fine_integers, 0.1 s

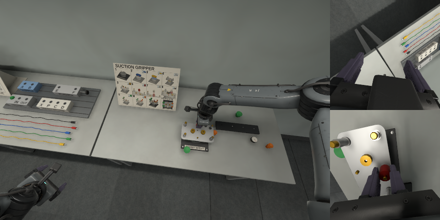R 481 -275 129, 0 0 -100, 94 -35 0, 25. L 348 423 243, 41 24 -88, 73 49 47, 94. Base. Camera 224 -15 849, 47 -11 -87, -22 -98 0
48059,-27456,12896,-25779,-17953,33,2464,34772,42332,24308,13425,24832,6037,9400,0,0,0

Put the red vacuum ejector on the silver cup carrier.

48059,-27456,12596,-25782,-17952,34,12,34766,42335,24307,13429,24832,6037,9400,2,20,1
